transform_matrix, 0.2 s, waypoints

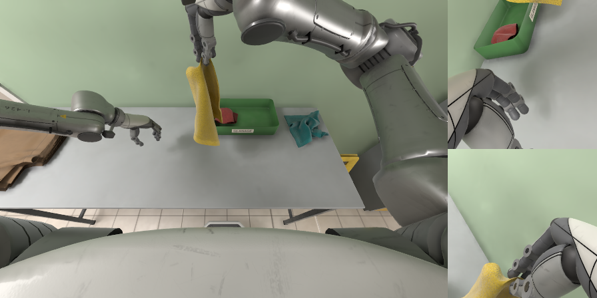R 516 52 1238, 14 8 -99, 85 51 17, 0, tips 17 39 135, 27 54 136, 7 57 136, -11 51 132. L 502 323 903, -9 10 -99, -63 76 14, 50, tips 13 -18 134, 25 -84 135, 7 -84 135, -12 -84 132. Base. Head 0 57. Camera 125 2 1425, 54 0 -84, 0 -100 0
right matrix: -0.514 0.846 0.143 0.516 0.857 0.508 0.084 0.052 -0.001 0.166 -0.986 1.238; gripper: 0.000; thumb: 0.017 0.039 0.135; index: 0.027 0.054 0.136; middle: 0.007 0.057 0.136; ring: -0.011 0.051 0.132
left matrix: -0.771 -0.631 -0.089 0.502 -0.637 0.764 0.102 0.323 0.004 0.135 -0.991 0.903; gripper: 0.050; thumb: 0.013 -0.018 0.134; index: 0.025 -0.084 0.135; middle: 0.007 -0.084 0.135; ring: -0.012 -0.084 0.132
base: 0.000 0.000 0.000
head: 0.001 0.999

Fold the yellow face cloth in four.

right matrix: -0.505 0.850 0.148 0.515 0.863 0.497 0.090 0.063 0.003 0.173 -0.985 1.243; thumb: 0.020 0.062 0.126; index: 0.021 0.041 0.130; middle: 0.006 0.049 0.132
left matrix: -0.771 -0.631 -0.089 0.502 -0.637 0.764 0.102 0.323 0.004 0.136 -0.991 0.903; gripper: 0.049; thumb: 0.013 -0.018 0.133; index: 0.024 -0.084 0.135; middle: 0.007 -0.084 0.136; ring: -0.012 -0.085 0.132
head: 0.002 0.998
